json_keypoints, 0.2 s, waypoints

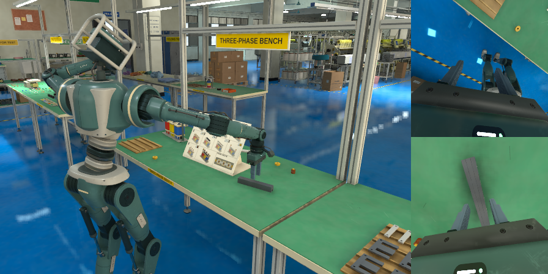R 403 -595 865, -1 0 -100, -99 11 1, 45. L 318 289 1187, 0 0 -100, 0 -100 0, 71. Base. Camera -935 -1081 1506, 83 48 -30, 50 -87 0
{"right": {"points": [403.8, -595.2, 985.2, 435.3, -598.5, 864.9, 370.4, -591.4, 865.4]}, "left": {"points": [318.0, 288.5, 1307.5, 318.0, 243.0, 1187.4, 318.4, 334.1, 1187.5]}, "base": [0.0, 0.0, 0.000]}

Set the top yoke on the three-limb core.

{"right": {"points": [403.6, -595.0, 980.2, 435.3, -598.5, 860.0, 370.4, -591.4, 860.4]}, "left": {"points": [317.6, 288.8, 1307.5, 317.6, 243.3, 1187.5, 318.0, 334.4, 1187.6]}, "base": [0.2, 0.2, 0.000]}
